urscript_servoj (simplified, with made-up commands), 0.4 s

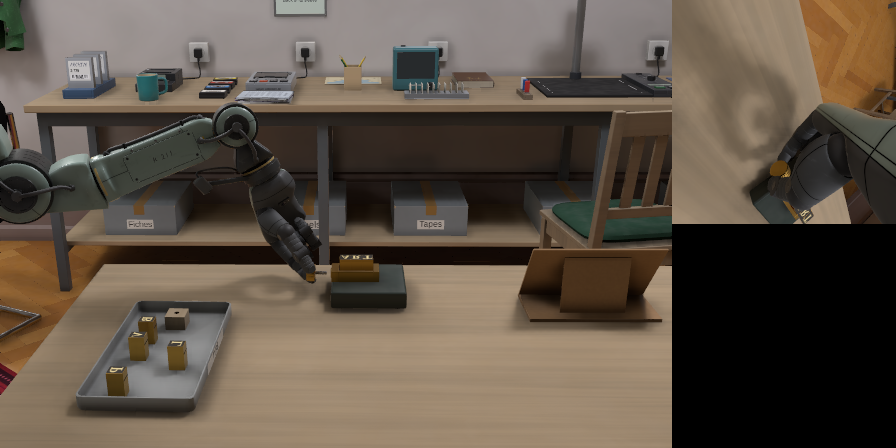R joints -16 29 80 -8 -83 -98, 740 105 43, 58 -57 -59, 0 72 -69, 10, tips 20 35 148, 22 76 150, 8 54 75, -13 51 67. Torso joints 613. Base. Camera 825 -1101 550, -3 94 -33, 100 3 -1
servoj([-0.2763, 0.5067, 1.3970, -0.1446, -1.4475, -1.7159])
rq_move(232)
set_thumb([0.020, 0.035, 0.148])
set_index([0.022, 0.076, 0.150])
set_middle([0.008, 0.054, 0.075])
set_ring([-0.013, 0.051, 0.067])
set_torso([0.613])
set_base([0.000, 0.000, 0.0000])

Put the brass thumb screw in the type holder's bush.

servoj([-0.2713, 0.5226, 1.3722, -0.1386, -1.4373, -1.7277])
rq_move(255)
set_thumb([0.023, 0.057, 0.142])
set_index([0.024, 0.054, 0.142])
set_middle([0.008, 0.053, 0.076])
set_base([0.000, 0.000, -0.0001])
